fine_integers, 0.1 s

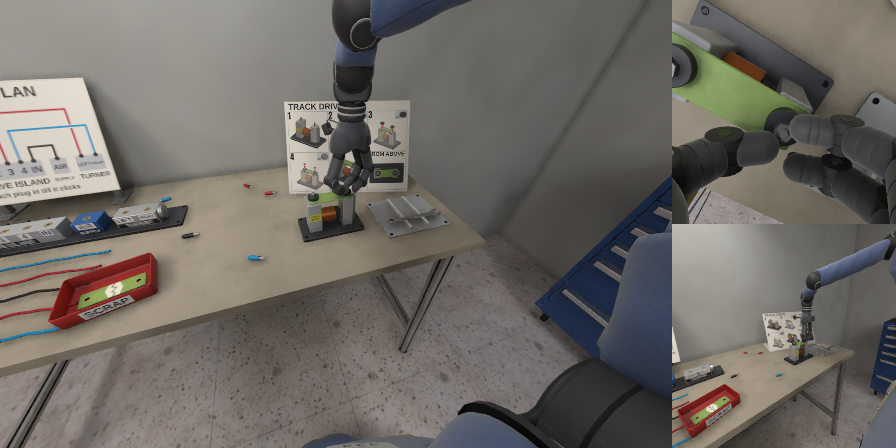R 628 -182 118, 0 0 -100, 50 -86 0, 4, tips 0 -15 160, 15 13 161, -15 11 160. Base. Head -14 40. Camera 137 -25 433, 74 -18 -64, -24 -97 0
62821,-18172,11850,-30308,-8164,0,442,0,-1509,15991,1517,1309,16095,-1517,1055,16040,0,0,0,-2460,6966

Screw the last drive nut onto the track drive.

62835,-18175,11832,-30333,-8101,-4,111,0,-1209,15791,1517,1109,15995,-1517,1055,15940,5,-1,-4,-2454,6966
